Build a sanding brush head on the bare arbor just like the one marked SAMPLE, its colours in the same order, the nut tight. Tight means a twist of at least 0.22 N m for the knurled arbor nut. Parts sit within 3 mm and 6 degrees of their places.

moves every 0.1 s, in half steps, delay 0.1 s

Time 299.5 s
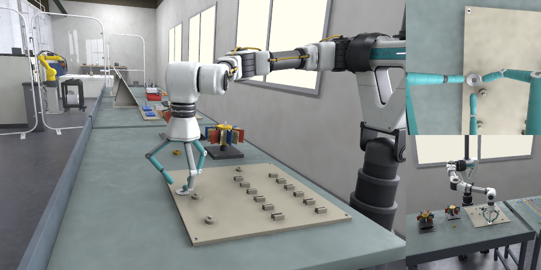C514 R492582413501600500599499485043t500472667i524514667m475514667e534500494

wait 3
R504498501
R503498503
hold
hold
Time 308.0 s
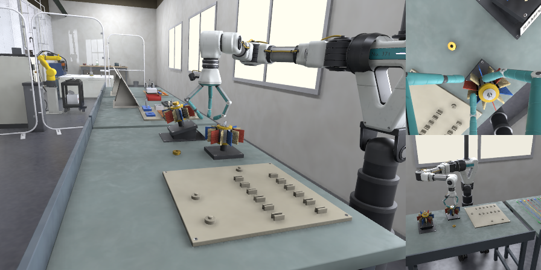C514 R505556500500600499591500541043t500472667i525514667m476514668e555487577

R371602476501532501500
R402624481500524503500e459540433
R440624490502516504500e476542455
R470606497
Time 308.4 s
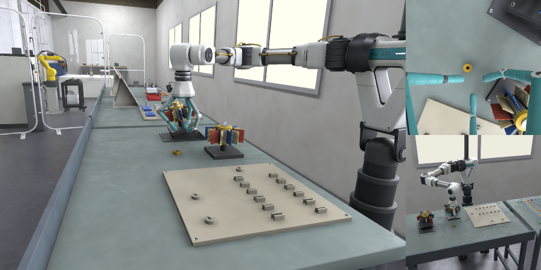C514 R483569496502600500597498524043t500472667i525514667m476514668e546492563

R490570499
hold
hold
R504504498
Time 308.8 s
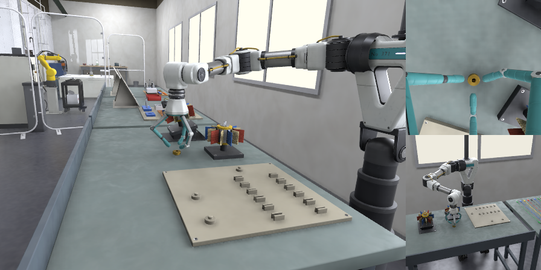C514 R479583496500600500598500520043t500472667i525514667m476514668e544497560

hold
R503498500
R503500500i499500500m501500500
R503510500t500501500
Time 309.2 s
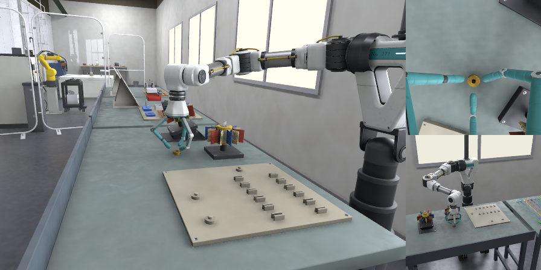C514 R479583496500600500598500520043t500472667i525514667m476514668e544497560

R504524501
R504532501
R504530498
R504520498
